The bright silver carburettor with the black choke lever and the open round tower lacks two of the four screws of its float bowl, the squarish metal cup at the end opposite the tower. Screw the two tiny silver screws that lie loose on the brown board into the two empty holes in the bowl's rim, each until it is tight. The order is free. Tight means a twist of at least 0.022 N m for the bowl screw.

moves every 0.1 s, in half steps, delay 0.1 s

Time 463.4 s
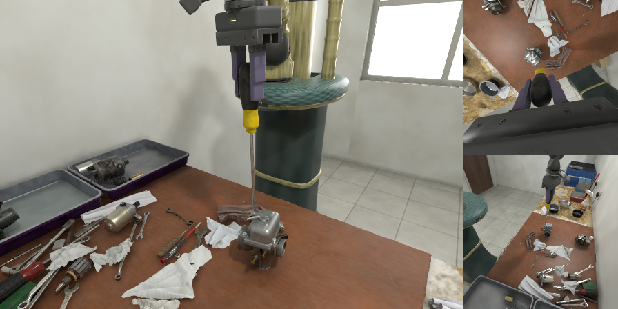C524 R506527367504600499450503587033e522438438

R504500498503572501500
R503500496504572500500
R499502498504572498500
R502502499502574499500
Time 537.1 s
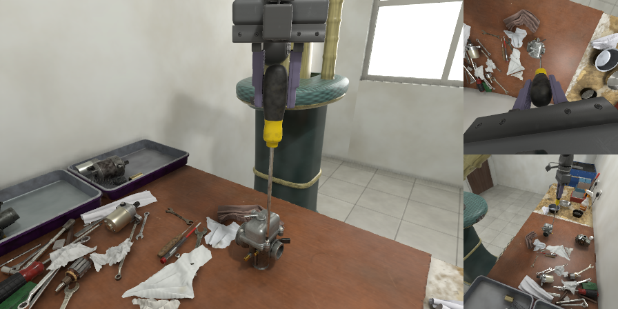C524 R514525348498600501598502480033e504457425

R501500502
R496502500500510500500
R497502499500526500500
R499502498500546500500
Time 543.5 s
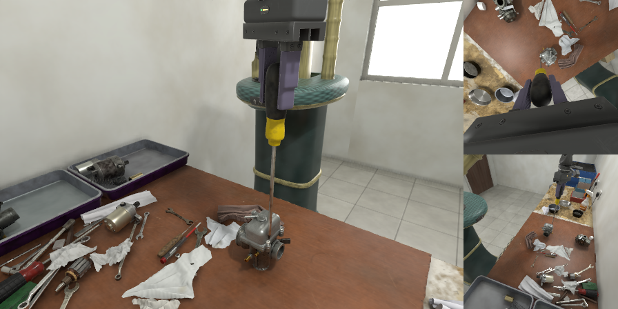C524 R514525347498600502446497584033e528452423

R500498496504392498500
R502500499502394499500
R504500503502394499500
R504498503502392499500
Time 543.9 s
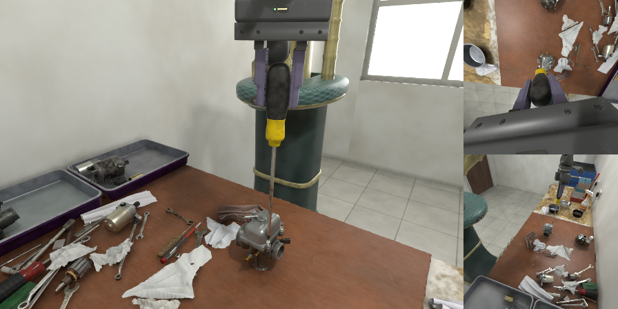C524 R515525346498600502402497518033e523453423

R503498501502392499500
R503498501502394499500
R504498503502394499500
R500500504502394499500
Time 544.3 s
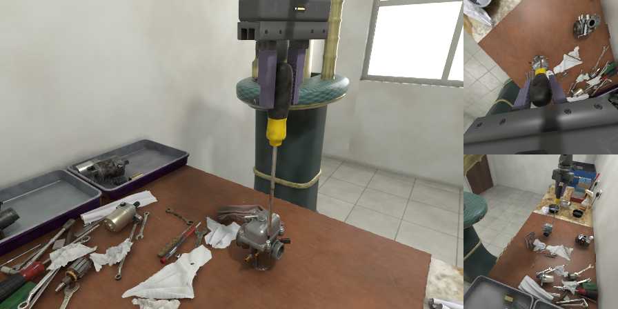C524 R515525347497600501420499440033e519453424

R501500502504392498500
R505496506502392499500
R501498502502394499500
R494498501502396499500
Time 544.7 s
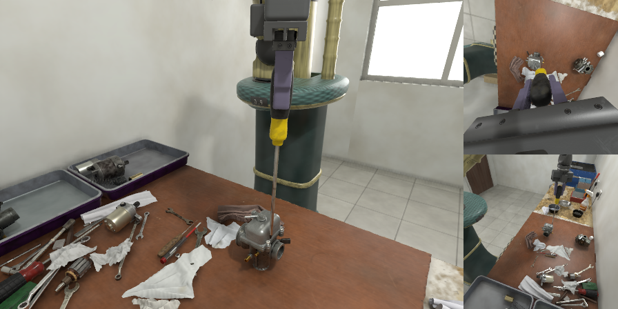C524 R517525348498600501489501401033e514453424

R496498502502394499500
R499500503502392499500
R499500503502392499500
R497498499504398498500
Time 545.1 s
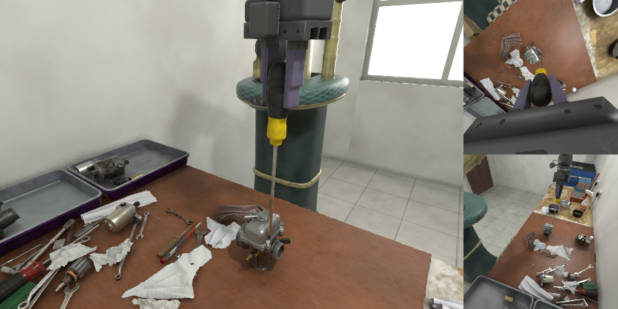C524 R515525348498600501565502424033e509455425

R499498503502416499500
R502500499502440499500
R504498503500468500500
R503498501500490500500
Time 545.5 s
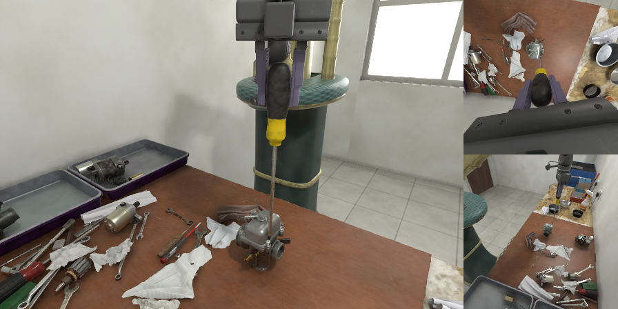C524 R515525348498600502597502477033e505457424

R500498500500498500500
R500498500
hold
R496500502
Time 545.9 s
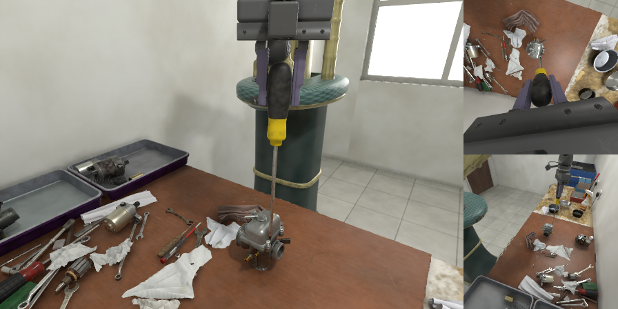C524 R515525348498600502598502481033e505457424

R494504501500502500500
R494506501500516500500
R497504499500532500500
R503502501498552501500
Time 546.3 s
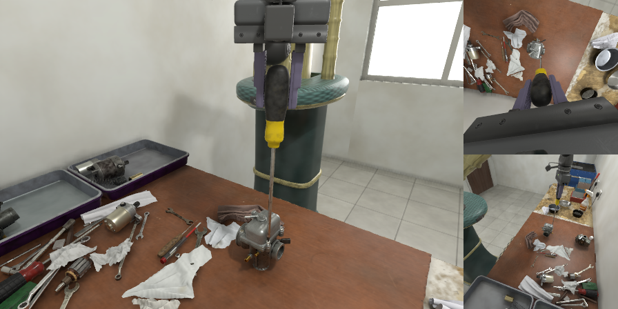C524 R514526348498600502597502476033e505457424

R504500505496566502500
R501502502498572501500
R500500496500572500500
R504502498498574501500
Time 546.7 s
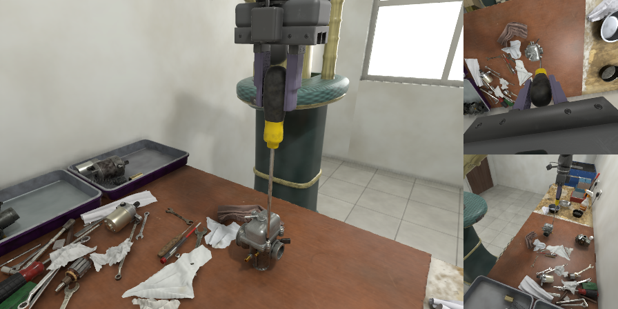C524 R514526348499600501576502435033e507456425

R505502497499574503500
R501500502498574501500
R501500497498574501500
R500500500498574501500
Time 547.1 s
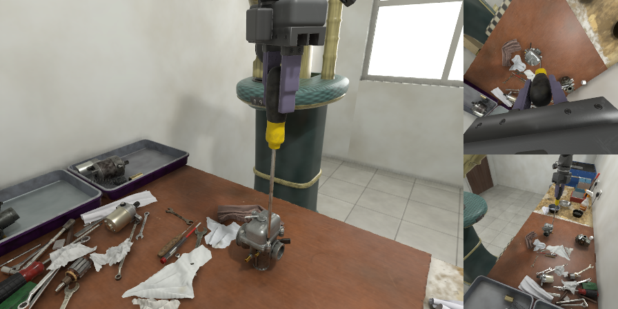C524 R515526347498600501530501405033e511454424

R499500498498572501500
R497500499498574501500
R496500497498574501500
R496500497498574501500
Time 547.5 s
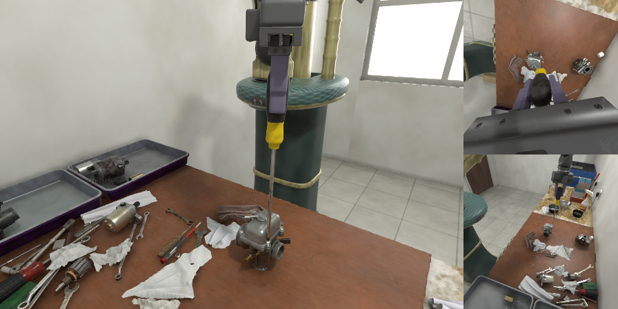C524 R515526347498600501474501403033e514454424

R500500496499572503500
R498500496499574503500
R502500499497574504500
R500500500497574504500
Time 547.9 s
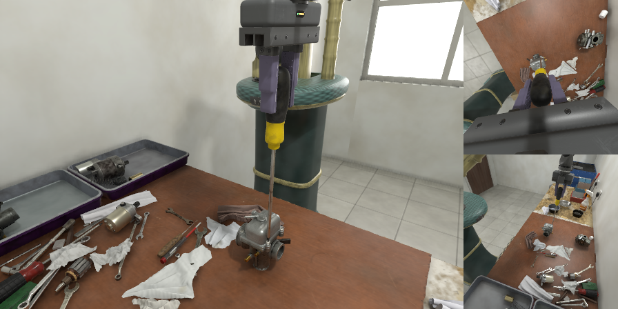C524 R515526347498600502426500432033e518454423

R497500499499574503500
R497500504498572501500
R496500500498572501500
R496500500498574501500
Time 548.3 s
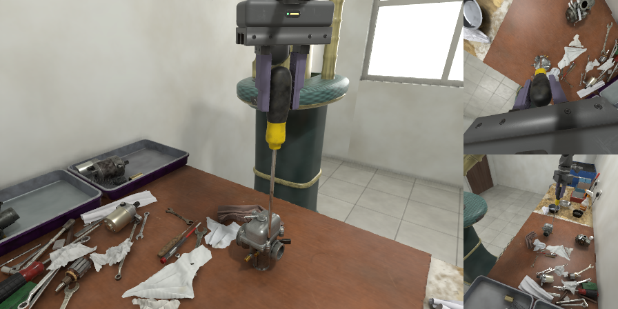C524 R515526347497600501402498482033e522453423

R496500502498574501500
R498500501499574503500
R498500501499574503500
R498500501499574503500
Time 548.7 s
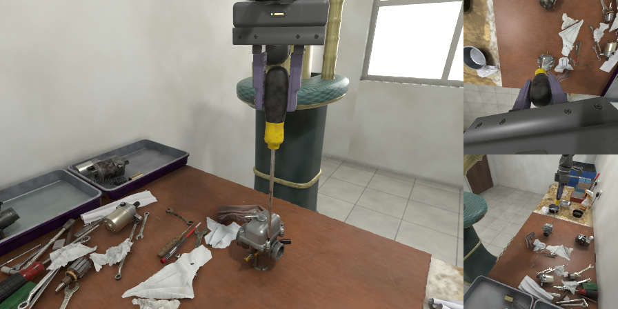C524 R514526347498600501407498537033e524453423

R499500503499572503500
R499500503499572503500
R500500500501574502500
R500500500501574502500
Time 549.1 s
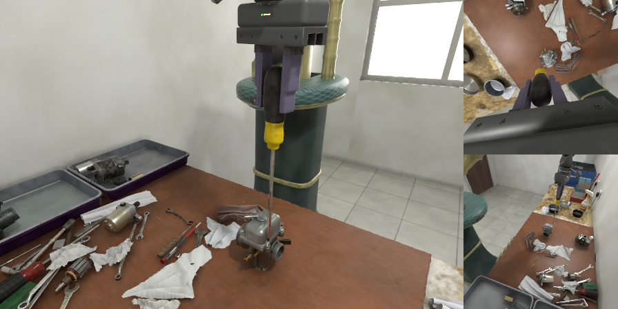C524 R514526347498600501442498581033e527453422

R502500504499572503500
R499500507498574501500
R497500504500574500500
R501500502501574502500
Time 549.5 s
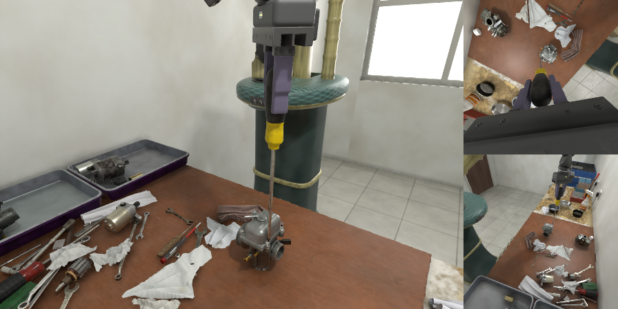C524 R514526347498600501494499600033e531453422

R501500502501574502500
R501500502501574502500
R497500504500574500500
R503500505499574503500
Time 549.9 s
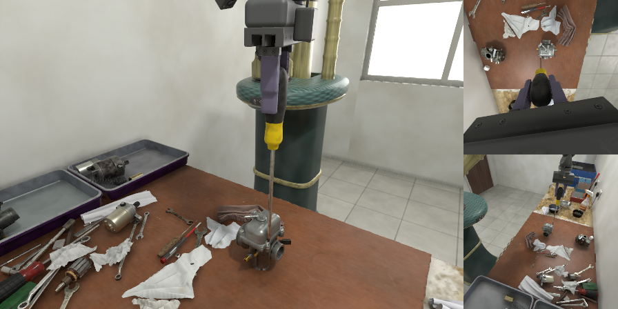C524 R513526347499600502549499587033e534454421

R503500507499574503500
R503500501500572500500
R503500501500572500500
R503500501500572500500
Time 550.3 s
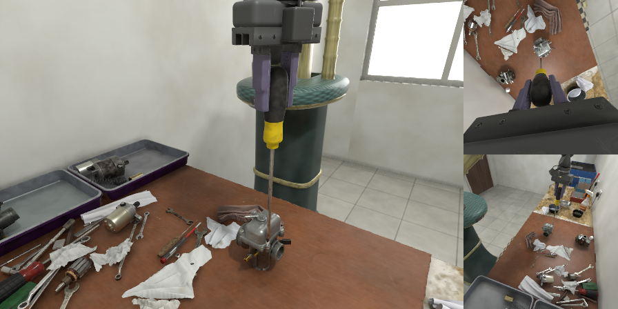C524 R514526348498600501588501548033e537454421

R503500501500564500500
R501502502500550500500
R501502502500528500500
hold
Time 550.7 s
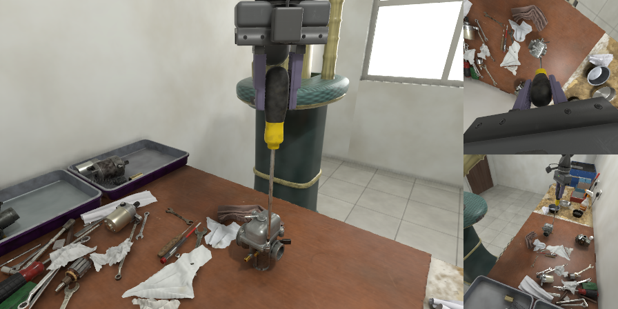C524 R514526348499600501600501502033e540455421

hold
R502500504
R500500500
R496500500
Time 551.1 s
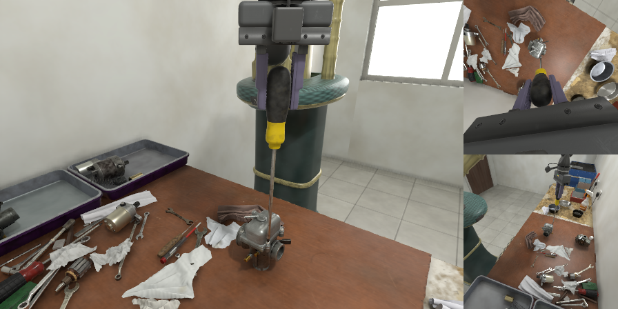C524 R515526348497600501600503499033e541455421

hold
R499500503500498500500
R497496499502480499500
R501492497503456501500
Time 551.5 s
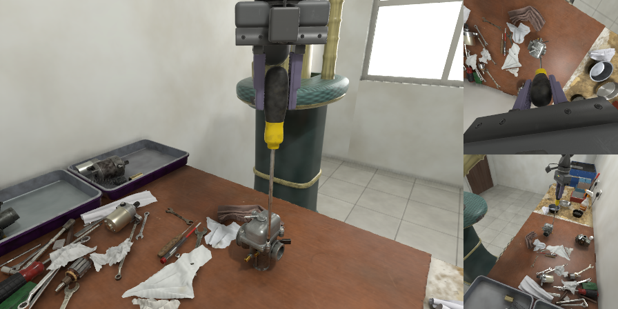C524 R514526348499600501600501499033e540455421

R499492498502426499500
R502494499502400499500
R502496499502390499500
R496498502501386497500
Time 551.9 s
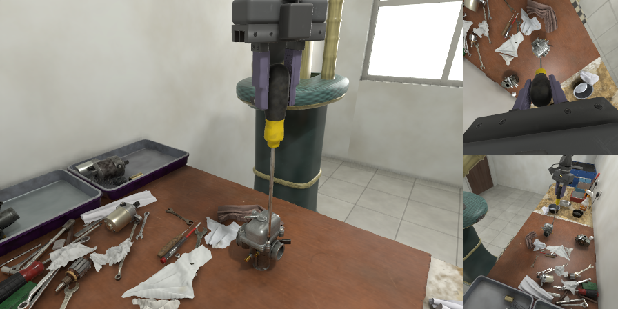C524 R514525347498600502587500550033e537455421

R498498501501384497500
R501500493504384498500
R503498496502386499500
R504498498502386499500
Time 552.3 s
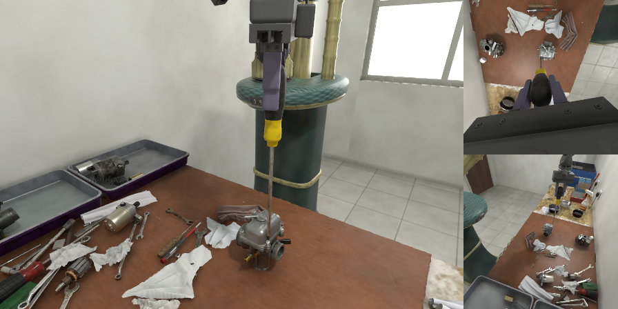C524 R513525347498600502528499596033e531454421

R504496500502386499500
R502498495504386498500
R500500496504386498500
R501500502502386499500
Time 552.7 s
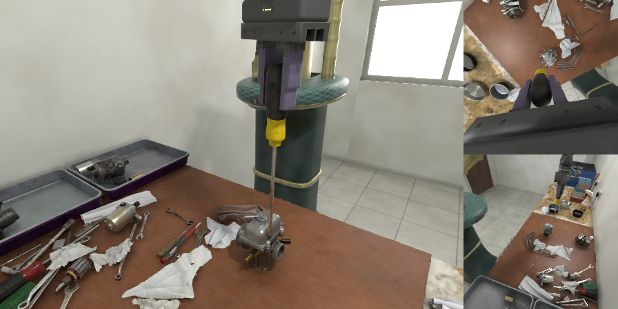C524 R514525346497600502436497577033e527454422

R497498504501386497500
R504498498504386498500
R503500496504386498500
R504500503502386499500
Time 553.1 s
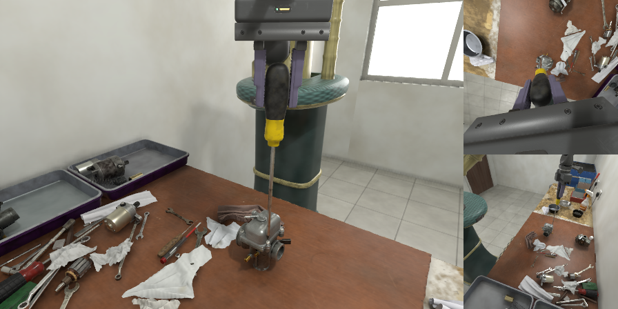C524 R514525346497600502400497501033e522454422

R508496507502384499500
R504496505502386499500
R499500498504388498500
R496500500504386498500
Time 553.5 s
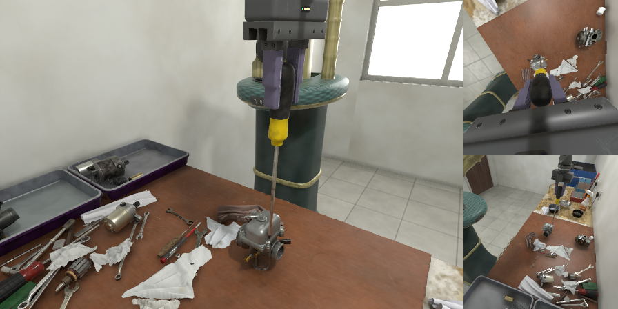C524 R516525346497600501435499424033e518454423

R495498507501386497500
R497498508501384497500
R502498504502386499500
R500500500504386498500
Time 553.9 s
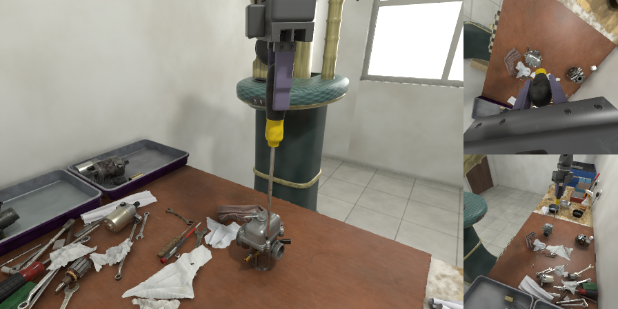C524 R515525347498600501517501401033e512454424

R500500500504386498500
R499498503502386499500
R496498502501404497500
R496498502501430497500
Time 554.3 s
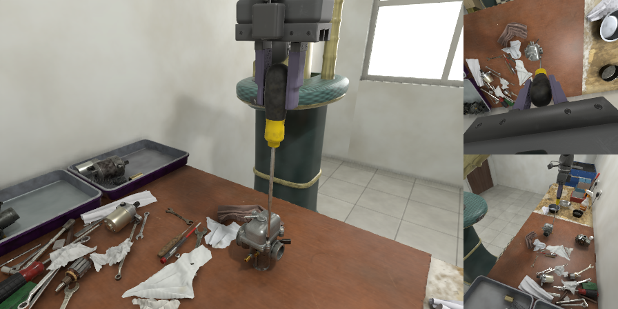C524 R515525347498600502586502449033e507457424

R499500503500462500500
R499500503500486500500
hold
R500498500
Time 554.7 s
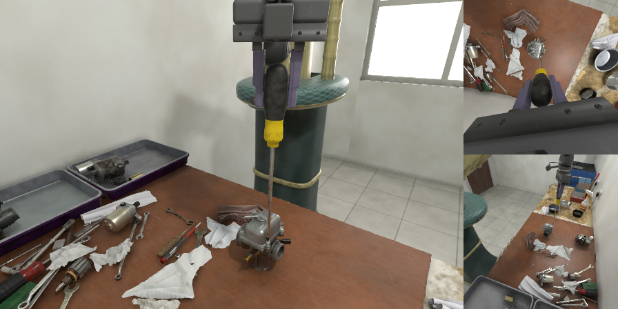C524 R514525347499600501598502481033e505458424

hold
R501500502
R501502502
R503502505498512501500
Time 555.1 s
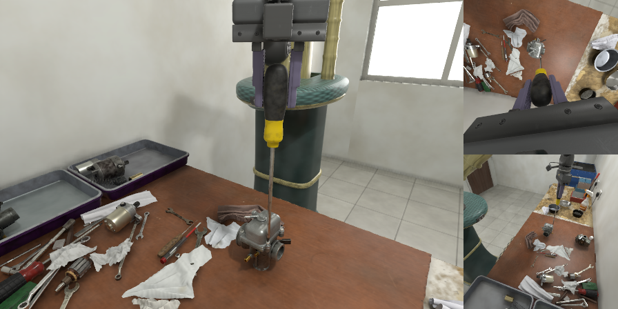C524 R514525347499600502598501481033e504458424

R502504504498530501500
R501502497500548500500
R506502495501562502500
R507500497499572503500
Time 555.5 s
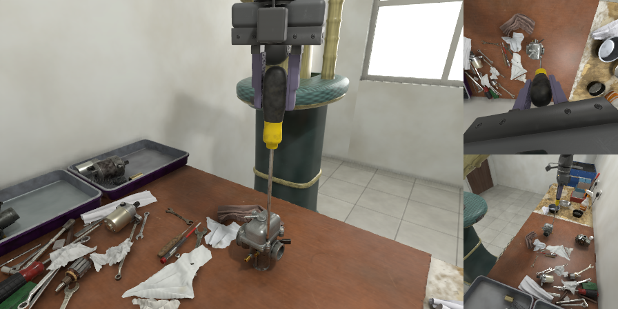C524 R514526348499600501592502460033e505457424

R502500499498574501500
R496500502497574499500
R501500497498574501500
R499500498498574501500
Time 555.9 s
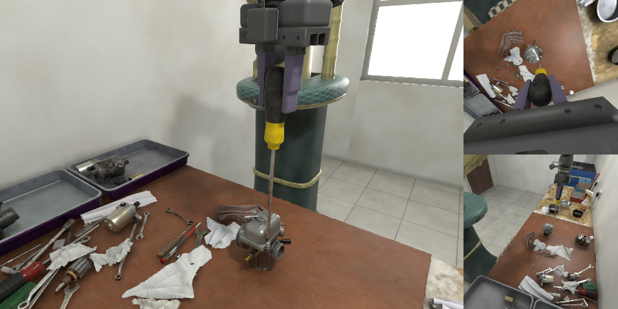C524 R514526347499600502557502418033e509456424

R499500503496574502500
R500500504496574502500
R502500499499572503500
R501500493501574502500
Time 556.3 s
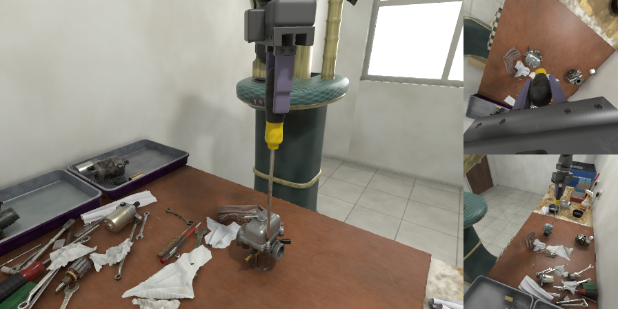C524 R515526348498600500504501400033e512454424

R496500495500574500500
R497500499498572501500
R503500501497574504500
R501500502497574504500
